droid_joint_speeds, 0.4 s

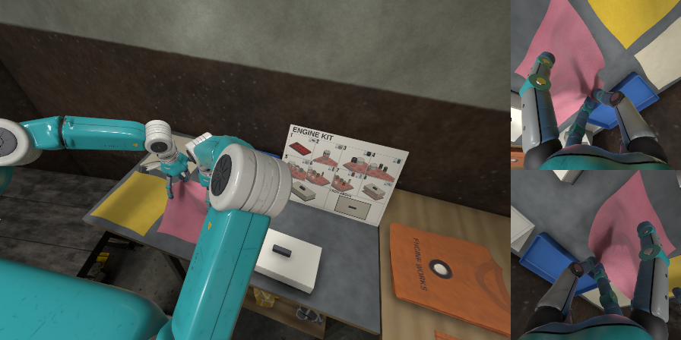R joints 140 44 -135 100 -49 50 145, 500 -172 183, 19 -3 -98, 7 100 -1, 0, tips 0 -8 126, 76 0 122, 0 4 127, -80 0 120. L joints 128 17 -111 67 -52 65 142, 522 -41 184, 21 -3 -98, 18 98 1, 0, tips 0 5 124, 75 0 122, 0 -8 126, -80 0 120. Torso joints 361. Base. Camera 55 -373 782, 68 12 -72, 20 -98 3

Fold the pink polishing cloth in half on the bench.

[0.00, 0.09, 0.18, -0.29, -0.15, 0.25, -0.05, 1.00, 0.000, 0.000, 0.000, 0.000, 0.000, 0.000, 0.000, 0.000, 0.000, 0.000, 0.000, 0.000, 0.06, -0.07, 0.03, -0.41, -0.03, 0.13, -0.19, 1.00, 0.000, 0.000, 0.000, 0.000, 0.000, 0.000, 0.000, 0.000, 0.000, 0.000, 0.000, 0.000, 0.001, 0.000, 0.000, 0.000]
